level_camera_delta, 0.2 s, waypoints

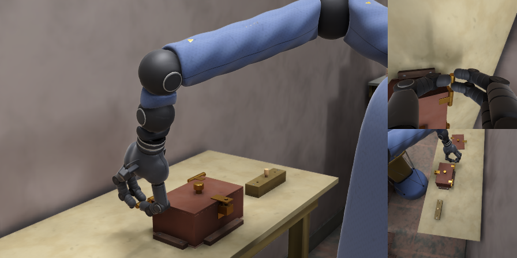R -138 479 1081, -21 92 34, -74 -38 56, 2, tips 0 -14 158, 15 12 160, -15 9 161. Base. Camera 562, -1 26 96, 100 2 0

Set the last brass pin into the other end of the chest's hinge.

R504499505500500500498t500510494i500488494m500494497 B500500500
